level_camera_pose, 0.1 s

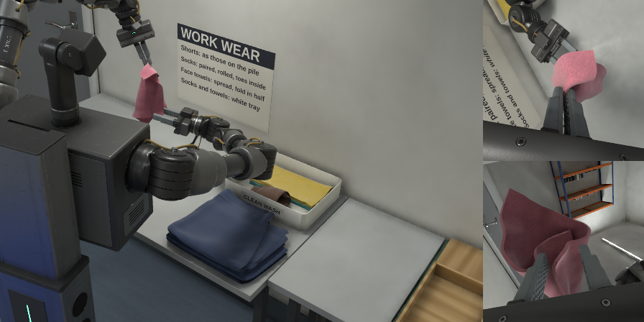R -229 905 1695, -96 -14 24, -25 0 -97, 42. L -266 720 1703, 34 94 -2, -93 33 -18, 4. Base. Camera 1847, 3 54 84, 100 -5 0
R443726674404486524475500403042 L434680676534594498407533482004 B500500500

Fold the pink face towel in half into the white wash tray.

R441726674404486525475500403042 L433680676534594498407533483000
